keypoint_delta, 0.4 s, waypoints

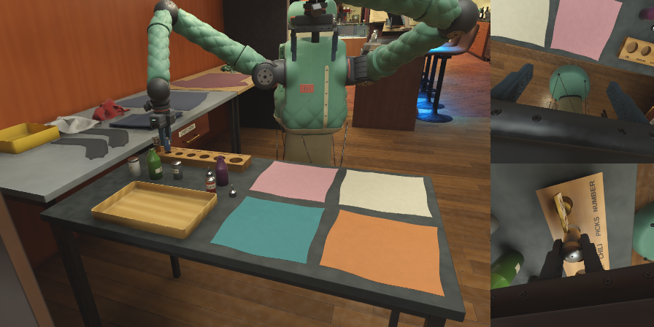R -342 443 1250, 0 100 0, 37 0 93, 26. L 206 121 1062, 0 100 0, -93 0 37, 110. Base. Camera 525, -2 41 91, 100 5 0

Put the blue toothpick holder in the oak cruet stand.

R499503500503500505499500495 L500500500 B500500500
